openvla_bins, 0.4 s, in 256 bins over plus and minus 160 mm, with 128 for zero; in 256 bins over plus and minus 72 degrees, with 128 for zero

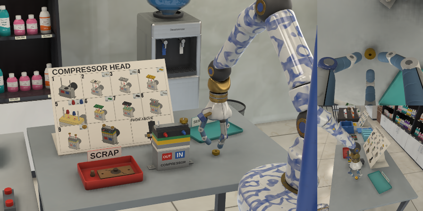R 194 120 1772, 0 93 36, -33 -34 88, 35, tips 0 -26 146, 22 12 146, -22 13 147. Base. Camera 797, 1 -93 -36

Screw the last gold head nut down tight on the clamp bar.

128 131 129 128 128 128 63 128 128 128 128 128 128 128 128 128 128 128 128
